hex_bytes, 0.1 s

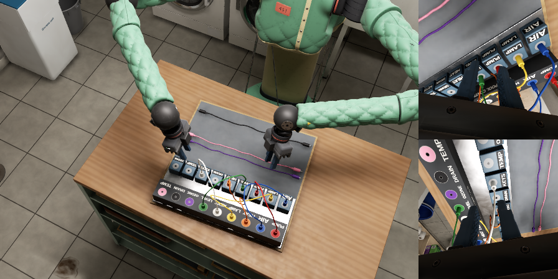R -96 1322 722, 24 97 -10, 37 0 93, 27. L 208 1393 718, -17 94 -30, 40 -22 -89, 27. Base. Camera 1541, -1 86 50, 100 1 0

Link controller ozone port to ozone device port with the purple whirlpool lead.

82D8A87F281E8B57F9C0A8648147EA8168AF8A6C0A800800800
